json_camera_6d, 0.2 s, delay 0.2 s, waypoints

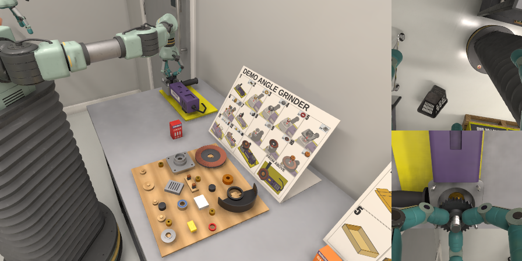R -123 -273 1259, 1 80 60, -100 0 3, 19, tips 0 -19 133, 15 8 133, -16 8 132. L -786 -441 1109, 0 79 61, 95 19 -25, 142, tips 0 82 147, 71 -41 147, -71 -41 147. Base. Camera 663, 0 -79 -61
{"right": {"position": [-0.123, -0.273, 1.259], "rotation": [-0.021, 0.596, -0.803, -1.000, -0.001, 0.025], "gripper": 0.019, "thumb": [0.000, -0.019, 0.133], "index": [0.015, 0.008, 0.133], "middle": [-0.016, 0.008, 0.132]}, "left": {"position": [-0.786, -0.441, 1.109], "rotation": [0.316, -0.577, 0.754, 0.949, 0.191, -0.252], "gripper": 0.142, "thumb": [0.000, 0.082, 0.147], "index": [0.071, -0.041, 0.147], "middle": [-0.071, -0.041, 0.147]}, "base": [0.000, 0.000, 0.000]}

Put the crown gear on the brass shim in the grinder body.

{"right": {"position": [-0.122, -0.253, 1.274], "rotation": [-0.030, 0.610, -0.792, -1.000, -0.016, 0.026], "gripper": 0.005, "thumb": [0.000, -0.015, 0.130], "index": [0.011, 0.005, 0.130], "middle": [-0.011, 0.004, 0.129]}, "left": {"position": [-0.786, -0.441, 1.108], "rotation": [0.316, -0.578, 0.753, 0.949, 0.190, -0.252], "gripper": 0.142, "thumb": [0.000, 0.082, 0.147], "index": [0.071, -0.041, 0.147], "middle": [-0.071, -0.041, 0.147]}, "base": [0.000, 0.000, 0.000]}
